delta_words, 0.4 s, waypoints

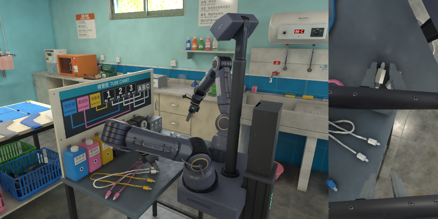R 166 574 1563, -35 94 6, 18 0 98, 30. L -51 676 1084, 37 91 21, 50 0 -87, 25. Base. Camera 691, 0 31 95, 100 1 0

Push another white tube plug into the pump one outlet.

R right 0 L left 5 down 1 near 3 tipaway 0 close 1 B500500500
